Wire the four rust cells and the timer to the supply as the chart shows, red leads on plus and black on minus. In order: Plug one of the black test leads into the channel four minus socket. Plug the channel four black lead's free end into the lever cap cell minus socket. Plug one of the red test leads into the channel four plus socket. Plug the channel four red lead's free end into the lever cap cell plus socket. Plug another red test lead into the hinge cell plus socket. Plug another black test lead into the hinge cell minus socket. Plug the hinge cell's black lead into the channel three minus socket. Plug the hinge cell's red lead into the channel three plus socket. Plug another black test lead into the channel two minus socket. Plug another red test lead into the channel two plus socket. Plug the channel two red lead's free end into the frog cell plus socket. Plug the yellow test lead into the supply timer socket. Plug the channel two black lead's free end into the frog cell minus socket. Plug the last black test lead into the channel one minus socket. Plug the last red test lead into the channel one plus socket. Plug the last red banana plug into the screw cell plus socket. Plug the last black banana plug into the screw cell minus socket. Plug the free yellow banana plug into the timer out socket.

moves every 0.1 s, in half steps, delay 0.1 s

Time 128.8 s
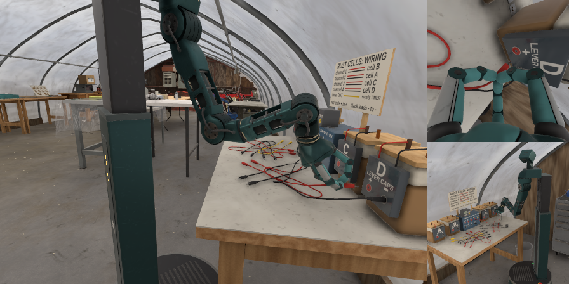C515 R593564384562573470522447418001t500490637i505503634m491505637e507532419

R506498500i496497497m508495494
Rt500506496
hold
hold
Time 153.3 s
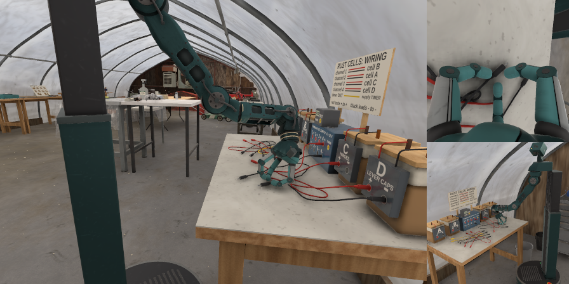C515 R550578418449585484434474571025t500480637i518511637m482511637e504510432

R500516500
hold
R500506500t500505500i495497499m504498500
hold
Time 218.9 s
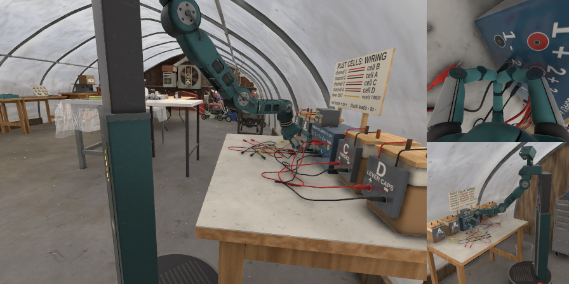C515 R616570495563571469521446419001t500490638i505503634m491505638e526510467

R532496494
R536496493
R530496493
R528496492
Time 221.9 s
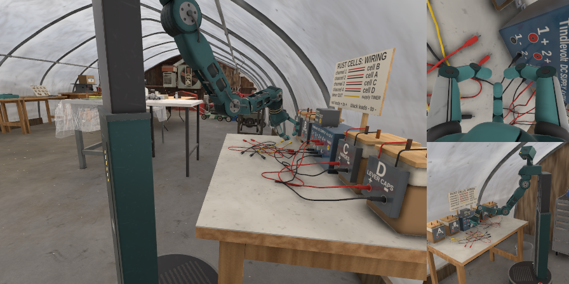C515 R598561508555582484524466409025t500479636i518510636m482511637e516517466

R486546512508500503500
R495528504
R498512501
hold
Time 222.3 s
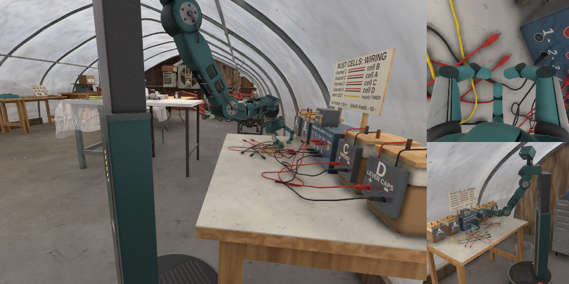C515 R595570512552585490524474407025t500479636i518510636m482511637e514519465

hold
hold
R518512493
R535522486
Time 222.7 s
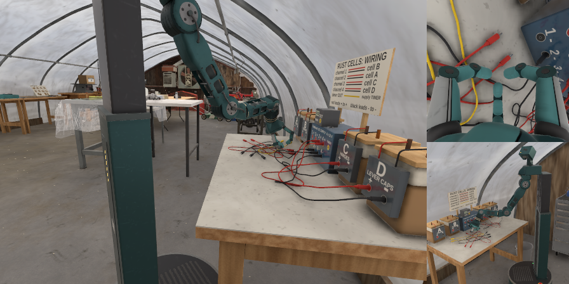C515 R595571512552585490525474407025t500479636i518510636m482511637e514519465

R541524486500498500500
R535524489
R520522493
R506522498
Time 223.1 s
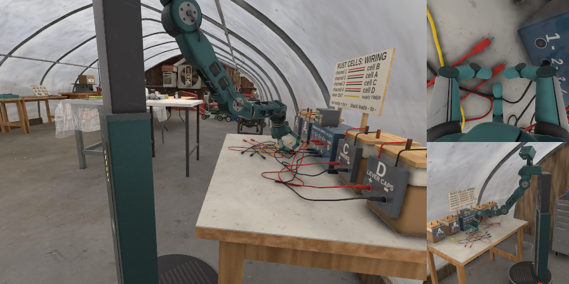C515 R603577509552585490525474407025t500479636i518510636m482511637e520515465

R500518500
R500514500
R500508500
hold
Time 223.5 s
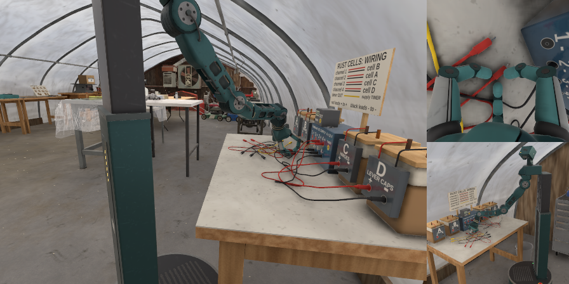C515 R603580509552585490525474407025t500479636i518510636m482510636e522514466

hold
Rt500503500i498499500m502499500
Rt500505500i496498500m504498500
hold
Rt500504500i496498500m504498500
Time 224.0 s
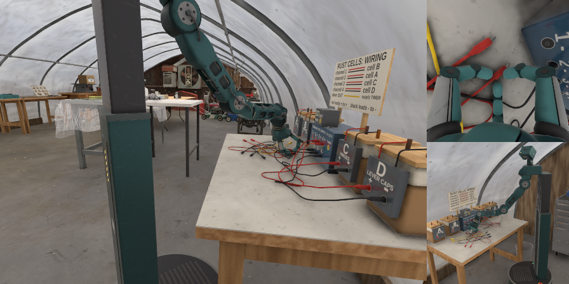C515 R603580509552585490525474407022t500482636i516509636m483510636e522514466

Rt500504500i496498500m504498500
Ri496498500
Rt500504500i496498500m504498500
Rt500499500i501500500m504498501
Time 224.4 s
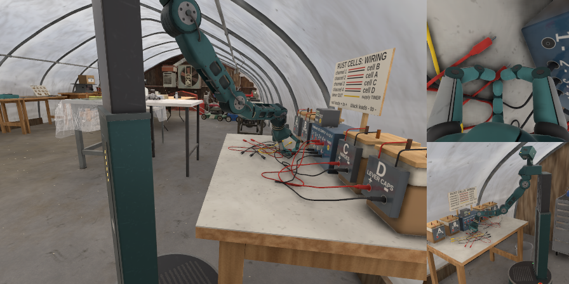C515 R603580509552585490525474407012t500486636i512507636m487507636e522514466

Rt500500499i499500500m501500500
Rt500503497i496498497m504498496
R500504500
R500496500t500503498m503498497
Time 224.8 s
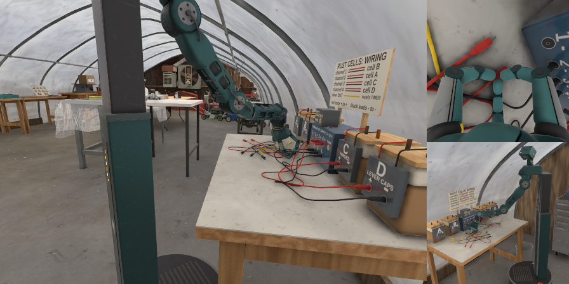C515 R603580509552585490525474407010t500486636i512507636m489506636e522514466

R500484500i498499500
R500466500499500493500t500503498
R497456500497500487500t500504498i499499500m504498498
R497458500497500487500i498499499m505497497
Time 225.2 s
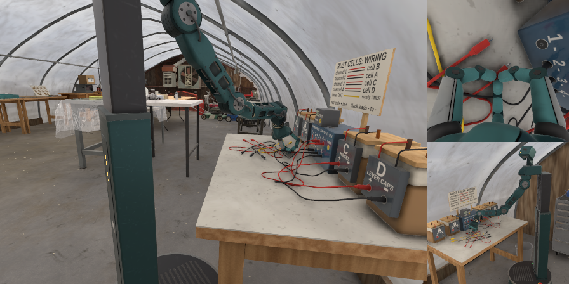C515 R603576509554584490525473407007t500487635i508505634m489506635e520515465

R500466500498500488500t500505498i497498499m505496497
R500482500499500493500t500506496m506496496
Rt500506496m506496496
Rm506495496
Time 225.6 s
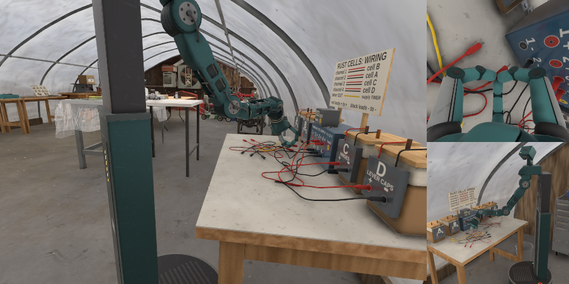C515 R603569509560579489523470407005t500488636i507504634m489506636e516518464

hold
Ri499500500m506495495
R502490499m506495495
R500476494m506495495
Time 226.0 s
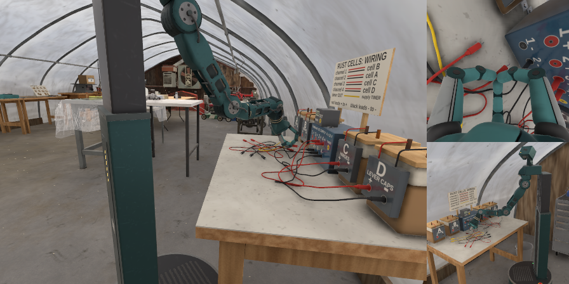C515 R603569509560579489523469408005t500488636i507504634m490506636e516518464

R499458483496496498500t500506495i499500501m506495495
R494440465492490497500i499500501m506494495
R497438453489486496500m506494494
R506458448489484496500t500507494i498499499m507493493
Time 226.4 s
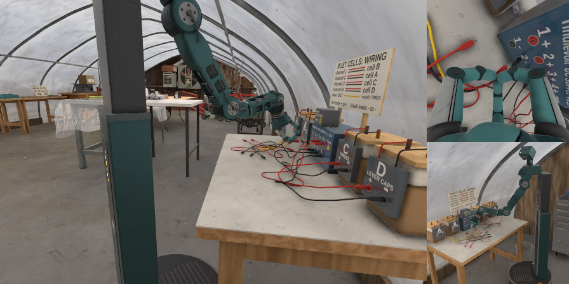C515 R603560505562578489526466409005t500488636i507504634m490506636e515519462

R519480458490488498500t500508495i493496495m510494493
R535504476494494500500i494496496m509495494
R539514490t500506496i496497497m507496495
R527510498t500506496i497498498m508496494
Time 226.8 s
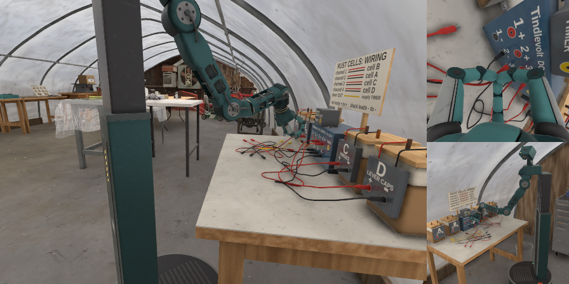C515 R607555496565576490533460414002t500489636i505503633m490506636e517519459

R516500500m507496495
hold
hold
R500500500
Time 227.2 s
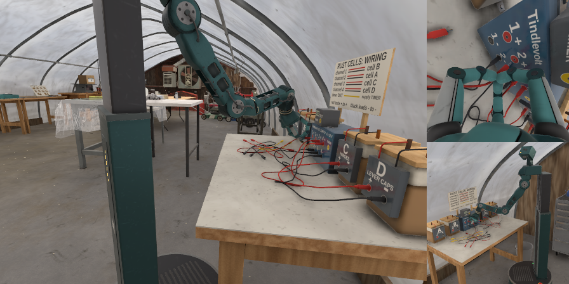C515 R611556496564576489533460414002t500489636i505503633m490506636e520517459

hold
hold
hold
R507500499
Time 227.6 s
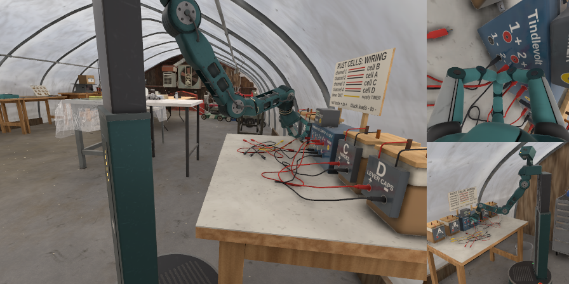C515 R611556496564576490533460414002t500489636i505503633m490506636e520517459

R512502498
R514502498
R514502498
R512500498
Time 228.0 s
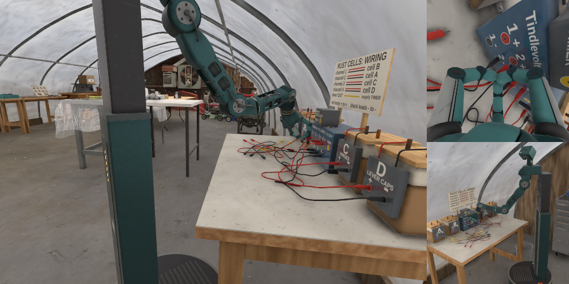C515 R613557496564576490533460414002t500489636i505503633m490506636e522516460

R512498498
R513498500
R514500498m508495494
R519500497t500507496i496497497m509495494
